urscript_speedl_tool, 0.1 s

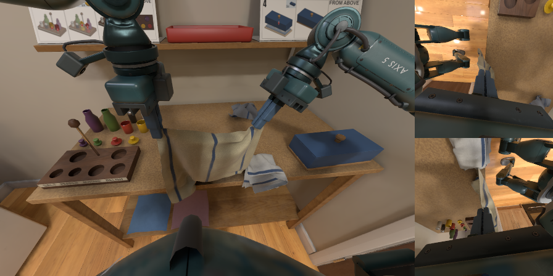R 132 208 295, -46 88 -11, 25 1 -97, 2. L -106 183 229, 0 100 1, 5 -1 100, 2. Base. Head -6 41. Camera 477, 0 66 75, 100 0 0

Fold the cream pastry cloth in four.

speedl(in_tool([0.001, 0.009, -0.039, 0.00, 0.00, 0.00]), a=5) # right
rq_move(255) # right
speedl(in_tool([0.004, 0.039, -0.047, 0.00, 0.00, 0.00]), a=5) # left
rq_move(255) # left
set_base([0.000, 0.000, 0.00])
set_head([0.00, 0.00])
